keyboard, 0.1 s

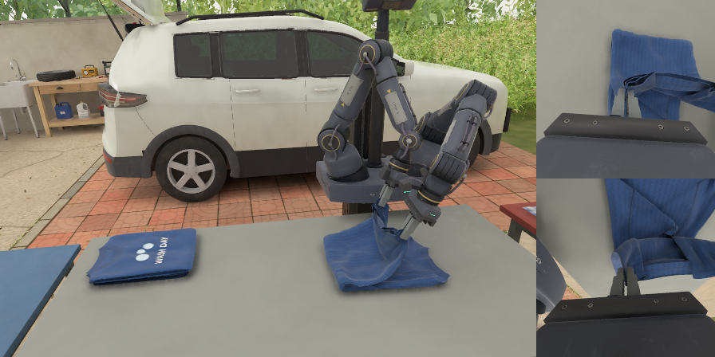R 356 580 1166, -40 91 -11, 9 -8 -99, 4. L 363 580 956, -41 91 7, -2 -9 100, 4. Base. Camera 747, -2 38 93, 100 5 0

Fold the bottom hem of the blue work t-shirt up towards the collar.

R> d1 f2 x4 L> d1 f2 x4
